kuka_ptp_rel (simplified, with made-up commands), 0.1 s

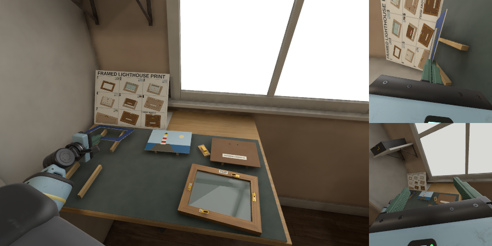R joints 75 41 -20 133 -116 69 33, 437 -133 519, 71 69 -11, 69 -72 -7, 110. L joints 15 29 33 83 56 -33 57, 503 653 80, 93 24 -29, -28 -7 -96, 0. Torso joints 497. Base. Head 26 35. Camera 120 39 589, 74 36 -57, 44 -90 0

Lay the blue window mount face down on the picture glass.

L: GRIP(0.0)
